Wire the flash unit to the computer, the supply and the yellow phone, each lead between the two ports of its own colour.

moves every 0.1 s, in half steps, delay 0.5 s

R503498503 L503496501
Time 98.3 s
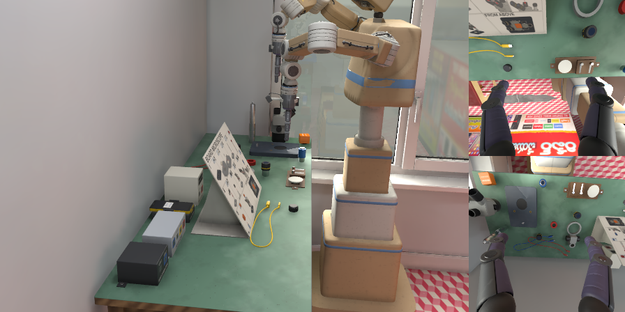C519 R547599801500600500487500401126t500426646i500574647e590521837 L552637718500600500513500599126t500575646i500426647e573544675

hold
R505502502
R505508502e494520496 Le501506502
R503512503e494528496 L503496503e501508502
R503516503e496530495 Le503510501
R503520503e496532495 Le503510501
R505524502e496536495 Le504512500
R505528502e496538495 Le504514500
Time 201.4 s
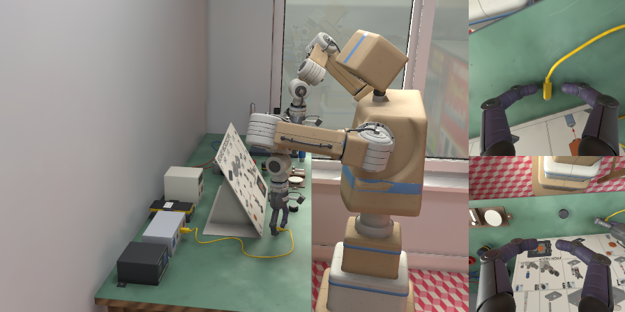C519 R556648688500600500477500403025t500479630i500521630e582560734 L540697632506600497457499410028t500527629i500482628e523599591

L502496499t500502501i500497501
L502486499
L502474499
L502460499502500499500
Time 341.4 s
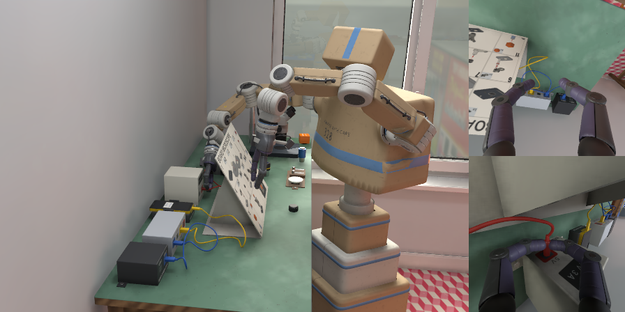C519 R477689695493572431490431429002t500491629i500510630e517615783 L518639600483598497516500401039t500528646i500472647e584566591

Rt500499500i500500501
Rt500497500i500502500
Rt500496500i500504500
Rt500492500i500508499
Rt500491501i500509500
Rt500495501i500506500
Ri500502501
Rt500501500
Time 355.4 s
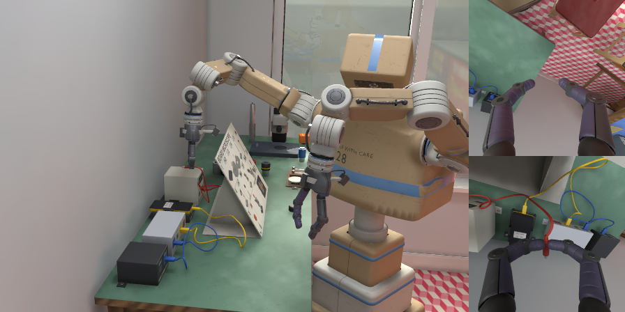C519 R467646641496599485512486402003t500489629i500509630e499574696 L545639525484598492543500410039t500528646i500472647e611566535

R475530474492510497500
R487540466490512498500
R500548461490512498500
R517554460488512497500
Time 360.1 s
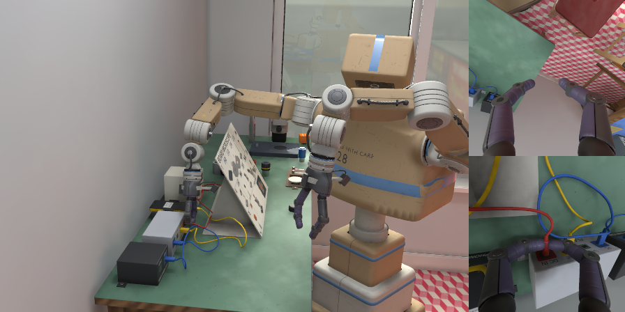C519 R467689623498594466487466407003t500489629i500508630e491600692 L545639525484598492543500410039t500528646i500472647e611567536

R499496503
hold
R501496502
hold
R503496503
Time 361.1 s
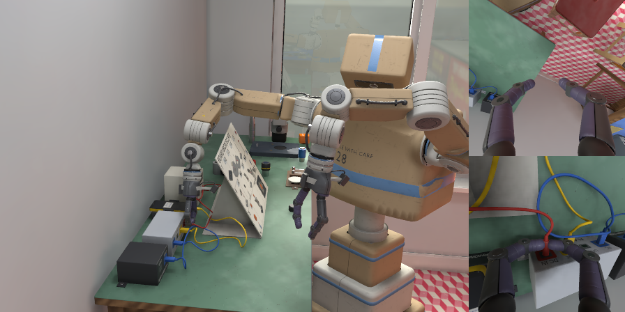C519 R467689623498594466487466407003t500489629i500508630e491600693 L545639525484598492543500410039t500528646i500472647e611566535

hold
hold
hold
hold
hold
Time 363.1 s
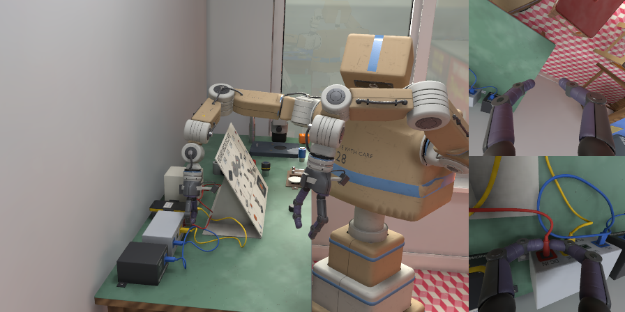C519 R468689623498594466487466407009t500486630i500511631e491600693 L545639525484598492543500410039t500528646i500472647e611566535

R503494501
R503490503
R504484505
R505476507
R501468508
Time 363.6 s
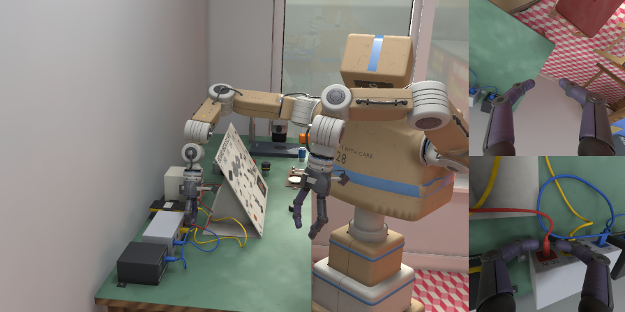C519 R468689623498594466487466407023t500480630i500520630e491600693 L545639525484598492543500410039t500528646i500472647e611566535

R500460509
R494454507503500501500
R489448500504500500500
R481446491506500499500t500499500i500501500
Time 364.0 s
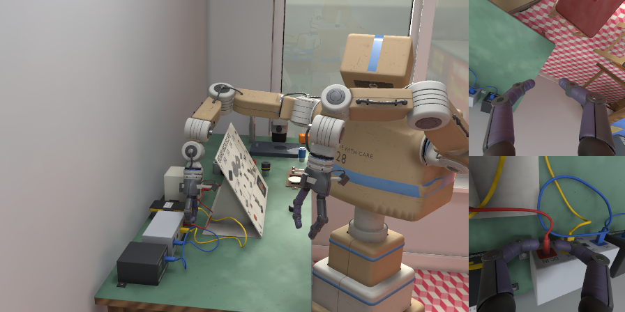C519 R468687624498594466487466407022t500480630i500519630e491600694 L545639525484598492543500410039t500528646i500472647e611566535

R475442483507500501500
R472434471508502503500t500495500i500505500
R470428461511502504500
R474426457511502504500t500491501i500509500
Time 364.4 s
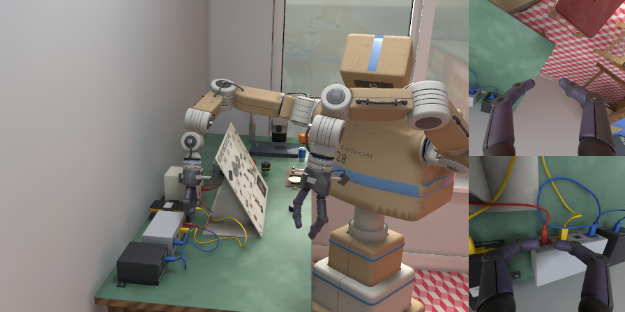C519 R467679625498594466487466407022t500480630i500519630e492596696 L545639525484598492543500410039t500528646i500472647e611566535

R480426459511502504500e523456409
R487430464509502505500t500492501i500510502e529456411
R493436468509500505500t500494502
R500452476506500504500i500507505
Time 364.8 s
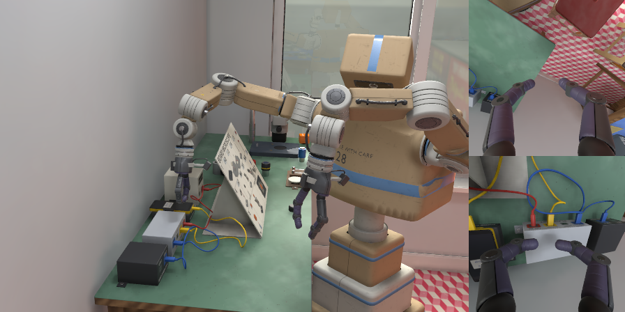C519 R461669622497595470487470405025t500479630i500520630e492590688 L545639525484598492543500410039t500528646i500472647e611566535

R504464483503500503500t500497503
R503480492t500498502
R503490497501500502500
hold
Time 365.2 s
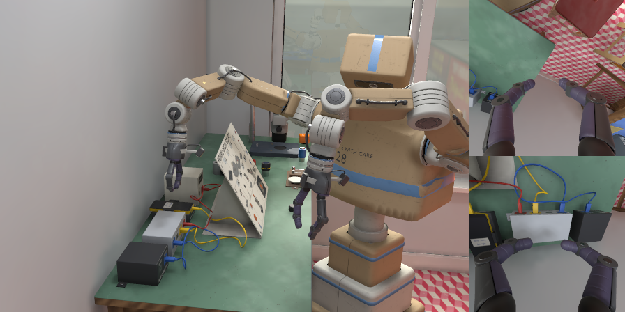C519 R456652613494597478486477404045t500469631i500530631e496580671 L545639525484598492543500410039t500528646i500472647e611566535

Rt500499501
hold
hold
hold
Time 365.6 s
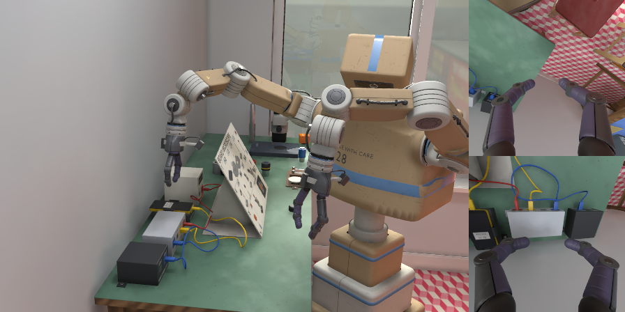C519 R455646609493598480487479403055t500465634i500536636e501577662 L545639525484598492543500410039t500528646i500472647e611566535

R506498504
hold
R505498502
hold
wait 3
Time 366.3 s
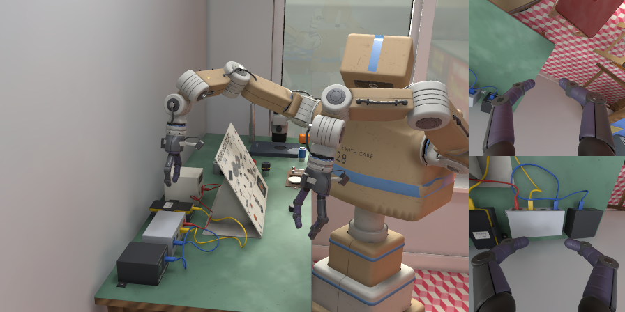C519 R455646609492598481487480403056t500464635i500536636e501577662 L545639525484598492543500410039t500528646i500472647e611566535

hold
hold
hold
hold
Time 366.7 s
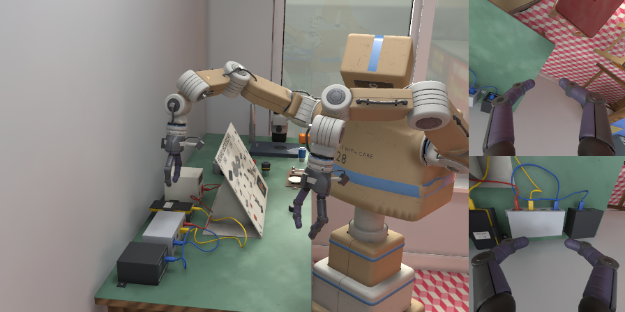C519 R455646609492598481487480403056t500464635i500536636e501577662 L545639525484598492543500410039t500528646i500472647e611566535

hold
hold
hold
hold
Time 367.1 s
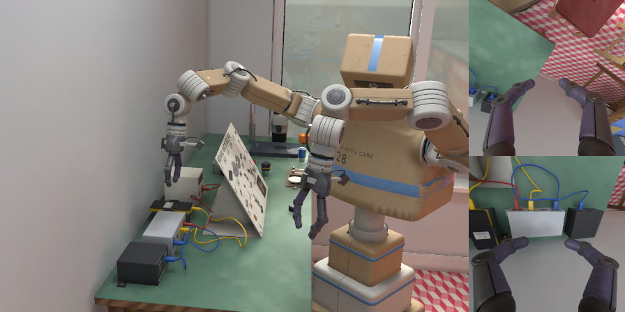C519 R456646609492598481487480403056t500464635i500536636e501577662 L545639525484598492543500410039t500528646i500472647e611566535

done
